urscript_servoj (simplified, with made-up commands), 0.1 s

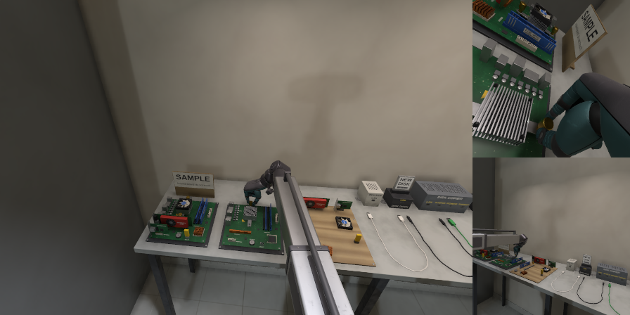R joints 0 87 297 36 -75 -73, 854 114 46, 0 1 -100, 38 92 1, 0, tips 17 35 123, 16 62 122, 6 35 81, -8 30 74, -17 31 64. Torso joints 635. Base. Camera 45 173 782, 85 1 -52, 2 -100 0
servoj([-0.0033, 1.5268, 0.297, 0.6246, -1.3040, -1.2721])
rq_move(255)
set_thumb([0.017, 0.035, 0.123])
set_index([0.016, 0.062, 0.122])
set_middle([0.006, 0.035, 0.081])
set_ring([-0.008, 0.030, 0.074])
set_little([-0.017, 0.031, 0.064])
set_torso([0.635])
set_base([0.000, 0.000, 0.0000])

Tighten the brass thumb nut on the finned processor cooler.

set_thumb([0.017, 0.035, 0.122])
set_index([0.015, 0.062, 0.122])
set_middle([0.006, 0.035, 0.080])
set_base([0.000, 0.000, 0.0003])
